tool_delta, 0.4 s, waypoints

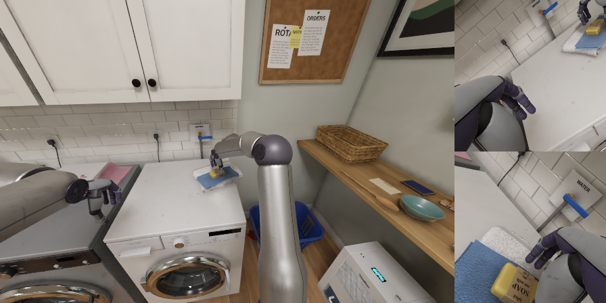R -57 519 693, -2 100 4, -50 -4 87, 69, tips 16 9 137, 26 94 138, 6 94 138, -16 94 134. L -372 405 323, 0 100 0, 16 0 -99, 61, tips 17 -13 137, 26 -89 138, 5 -90 138, -15 -90 134. Camera 619, 0 51 86, 100 0 0

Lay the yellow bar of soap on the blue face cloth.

R431487469501500501499t500499500i500500500m500501501r500500500 L500500500500500500501t500500500i500500500m500499500r500500500
